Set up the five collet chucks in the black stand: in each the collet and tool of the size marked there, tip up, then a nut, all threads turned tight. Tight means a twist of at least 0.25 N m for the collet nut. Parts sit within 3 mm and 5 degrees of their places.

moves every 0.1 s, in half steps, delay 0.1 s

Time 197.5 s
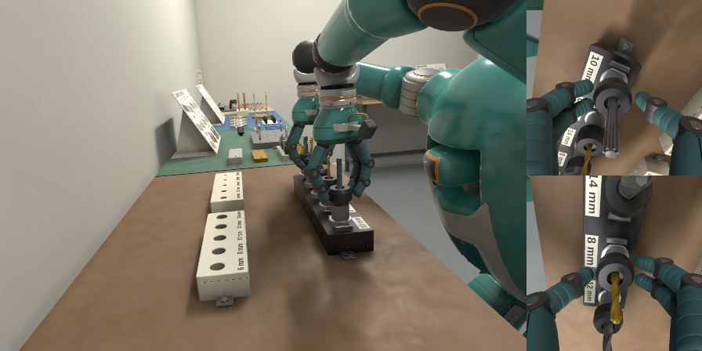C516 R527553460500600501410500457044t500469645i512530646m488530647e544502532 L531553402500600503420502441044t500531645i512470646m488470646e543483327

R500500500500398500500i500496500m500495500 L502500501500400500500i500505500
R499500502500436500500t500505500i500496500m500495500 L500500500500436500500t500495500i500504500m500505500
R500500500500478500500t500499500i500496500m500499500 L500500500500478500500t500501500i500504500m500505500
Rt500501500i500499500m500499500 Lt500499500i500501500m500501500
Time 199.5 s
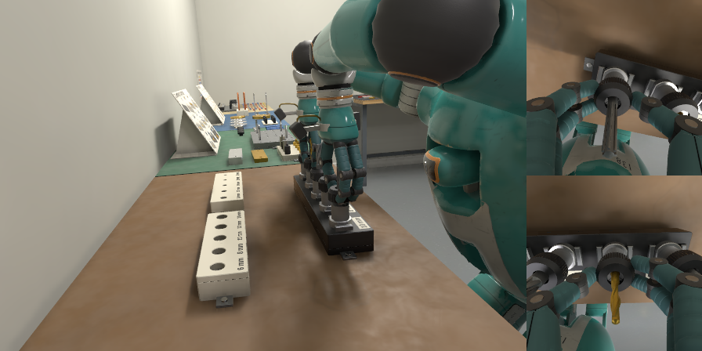C516 R527553460500600500512500599034t500474645i512525646m488525646e546497532 L532553402502600498493502600033t500525645i512476646m488476647e536496329

R500500500501608498500 L503500499500608500500e494514505
R500500500500608500500 L501500498500608500500
R499500502502610501500 L501500498501610498500
R499500502502610501500e506488500 L501500498501608498500e497518501
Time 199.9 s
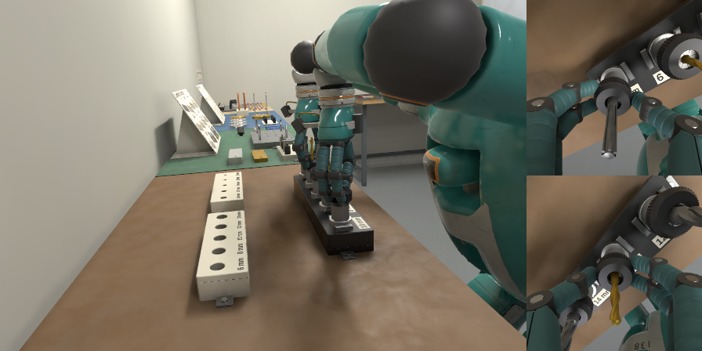C516 R527553460501600500581500559034t500474645i512525646m488524646e546496532 L532553402501600497569502573033t500526645i512476646m488476647e535500329

R500500500500610500500 L501500498500608500500
R501498503500608500500 L500498500500610500500
R501500503500608500500 L500500500501610498500e497518497
R500500500500608500500 L501500498501608498500
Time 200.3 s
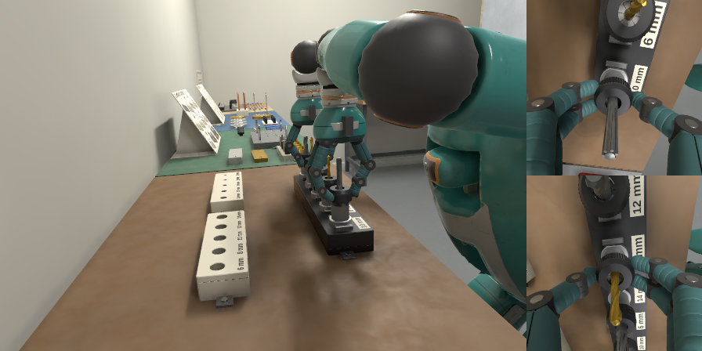C516 R527553461500600499600500490034t500474645i512525646m488525646e547494532 L532553402499600498600502509033t500526645i512476646m488476647e534503329

R500500500500610500500 L501500498500610500500
R502500501500610500500e505488497 L500500500500610500500e499516497
R502500501500610500500 L498500499501608498500
R502500501500602500500t500511497i500492498m500491498 L498500499501600498500t500489497i500508498m500508498
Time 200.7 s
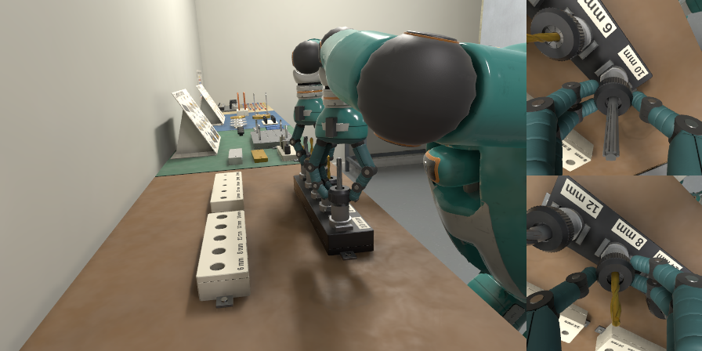C516 R527553461500600500560500420034t500474645i512525646m488525646e548492532 L532553402497600500573502432033t500526645i512476646m488476647e534507329

R500500500500566500500t500504499i500497499m500497499 L500500500500566500500t500496499i500503499m500503499
R500500500500526500500t500499500i500501500m500501500 L500500500500528500500t500501500i500499500m500499500
Rt500498500i500502500m500502500 Lt500502500i500498500m500498500
R500500500500502500500t500497500i500503500m500503500 L500500500t500503500i500497500m500497500
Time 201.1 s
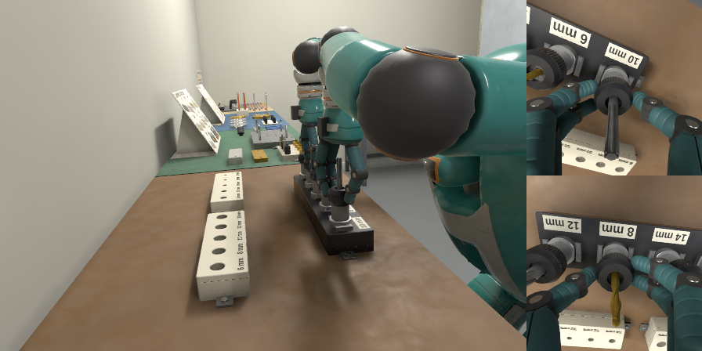C516 R527553461499600500523500403037t500472645i512526646m488526647e548492532 L532553402497600501540502408036t500527645i512474646m488475647e533510328

Rt500497500i500503500m500503500 Lt500504500i500496500m500496500
Lt500504500i500496500m500495500
Rt500498500i500502500m500502500 Lt500502500
R500500500500492500500m500502500 L500500500500494500500t500501500m500498500
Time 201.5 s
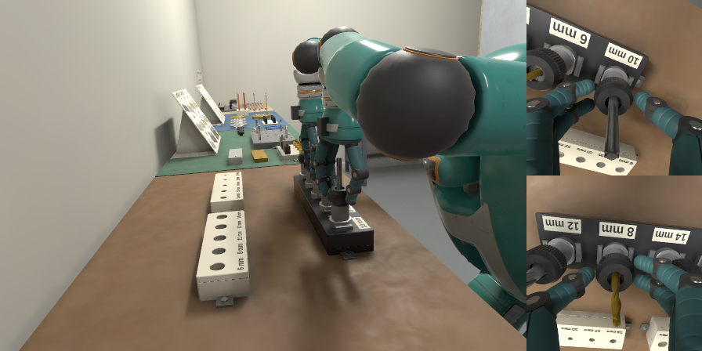C516 R527553461499600500522500402043t500469645i512529646m488529647e548492532 L532553402497600501540502409044t500531645i512470647m488470647e533510328

R500500500500454500500 L500500500499454502500
R500498500500412500500e500502500 L500500500499412502500e503478503
R500500500501394498500 L502498501499394502500
R498500499498390499500 L502498501500392500500
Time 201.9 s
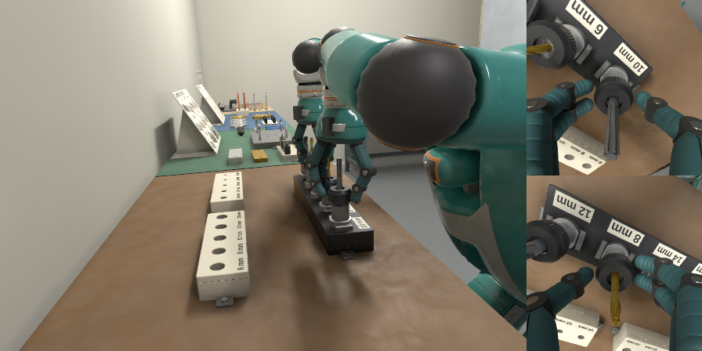C516 R527553461500600500562500422045t500469645i512530646m488531647e548492532 L532553402497600499576502435045t500532645i512470647m488469647e534508328

R498500499498390499500 L499500502500390500500
R500500500500390500500e498504499 L497502501499390502500e506478502
R501500498500390500500 L500500500499392502500
R501500498500390500500 L502498501499390502500
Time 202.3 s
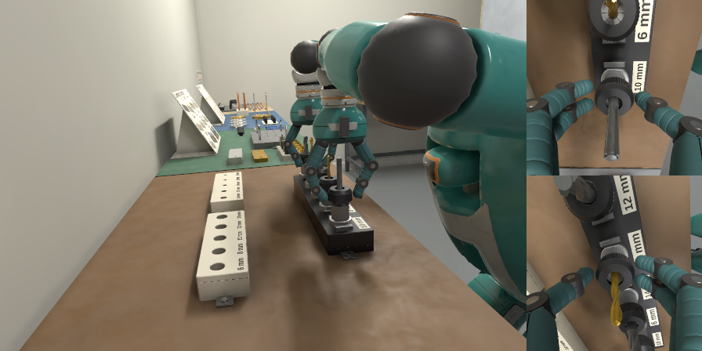C516 R527553460501600499600499494045t500469645i512530646m488531647e548494532 L532553402498600497599502512045t500532645i512469647m488469647e534504329

R500500500500390500500 L499500502501390503500
R500500500500392500500e496504499 L499500502501390503500e505480497
R500500500500392500500 L500500500500390500500
R501498498498390499500 L500500500500392500500
